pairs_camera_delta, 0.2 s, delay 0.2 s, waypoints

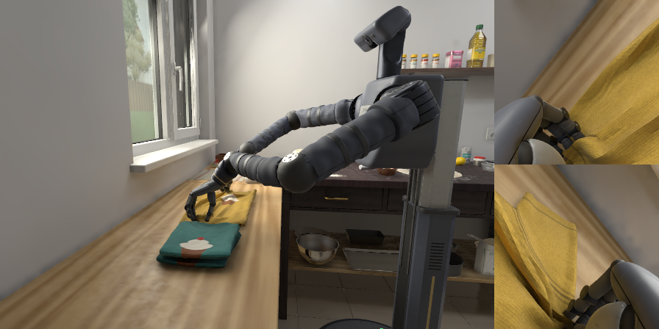R -105 120 1294, -1 93 37, -99 -6 12, 1, tips 14 37 125, 21 52 126, 1 52 127, -13 47 122, -28 49 110. L -156 180 947, -7 100 -3, 99 6 -12, 26, tips 15 -26 124, 21 -68 125, 4 -66 126, -13 -66 122, -28 -67 109. Base. Camera 1206, 0 -99 -17

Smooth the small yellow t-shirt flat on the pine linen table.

R: position x=+0 y=+3 z=+1 rotation rx=+0.1 ry=+0.0 rz=-0.1 grip=-1 thumb thumb_x=+6 thumb_y=+41 thumb_z=-23 index index_x=-3 index_y=-26 index_z=-13 middle middle_x=+4 middle_y=-14 middle_z=-8 ring ring_x=+0 ring_y=+0 ring_z=+0 little little_x=+0 little_y=+1 little_z=+0 | L: position x=+4 y=+1 z=+0 rotation rx=+0.0 ry=+0.6 rz=-0.4 grip=-14 thumb thumb_x=+0 thumb_y=-6 thumb_z=+0 index index_x=+0 index_y=+7 index_z=+0 middle middle_x=+0 middle_y=+9 middle_z=+0 ring ring_x=+0 ring_y=+9 ring_z=+0 little little_x=+1 little_y=+8 little_z=+0 | base forward=+0 left=+0 turn_left=+0.0
